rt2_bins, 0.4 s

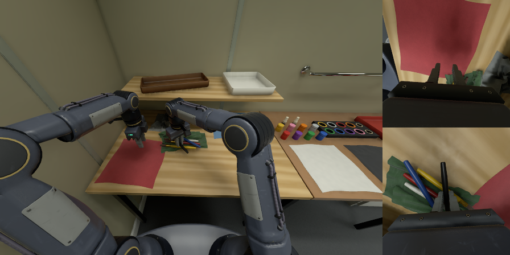R 502 63 34, 0 0 -100, -61 79 0, 14. L 459 234 91, 0 0 -100, 100 0 0, 30. Base. Head 0 42. Camera 56 1 550, 74 0 -67, 0 -100 0

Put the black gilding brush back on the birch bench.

0 105 110 137 128 128 134 232 128 128 128 128 128 128 185 128 128 128 128 128
